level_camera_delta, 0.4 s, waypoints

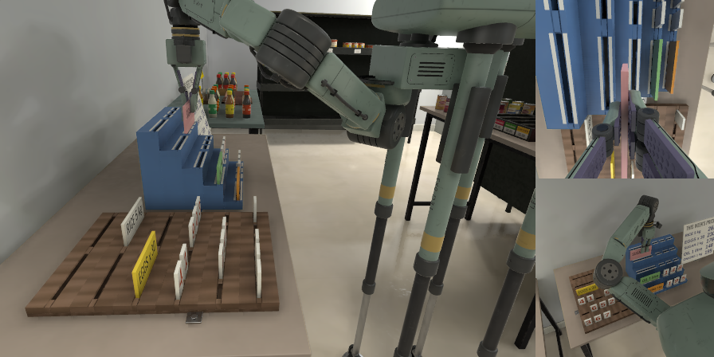R -188 156 836, 0 100 -1, 100 0 6, 5. Base. Camera 400, 1 38 92, 100 -3 0

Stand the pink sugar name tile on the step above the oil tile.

R515572535501500500495 B500500500
